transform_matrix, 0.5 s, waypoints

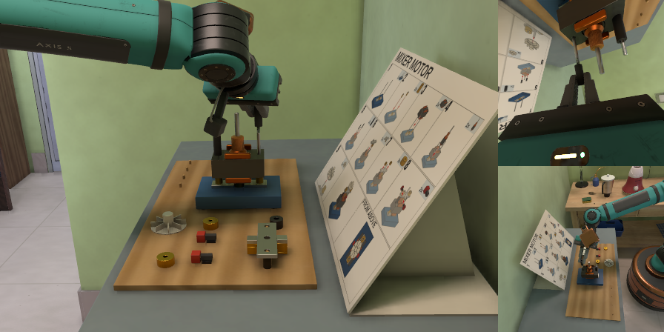R 751 305 177, 29 76 -59, -94 35 -1, 13. Camera 691 -532 379, 5 94 -34, 100 -6 -3
matrix: -0.201 -0.937 0.286 0.751 -0.553 0.350 0.756 0.305 -0.809 -0.006 -0.588 0.177; gripper: 0.013

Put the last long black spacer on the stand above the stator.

matrix: -0.201 -0.937 0.286 0.751 -0.553 0.350 0.756 0.305 -0.809 -0.006 -0.588 0.157; gripper: 0.000
